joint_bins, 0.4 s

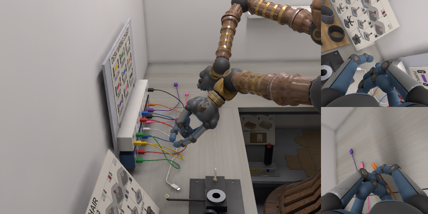R joints 41 101 -118 124 62 -101 -27, 613 -337 80, 28 -66 -70, -27 65 -71, 0, tips 0 27 137, 10 11 175, 0 -26 94, -9 11 175. L joints 71 108 -98 136 45 -79 -75, 672 412 244, 67 38 -63, 55 31 77, 0, tips 0 -27 137, 17 0 179, 0 26 93, -17 0 179. Torso joints 188. Base. Camera 508 1443 962, 17 -86 -49, -98 -17 -6

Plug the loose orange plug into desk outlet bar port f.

90 143 131 139 145 118 142 0 128 128 128 128 128 128 128 128 128 128 128 128 128 128 128 128 128 128 128 0 128 128 128 128 128 128 128 128 128 128 128 128 128 128 128 128
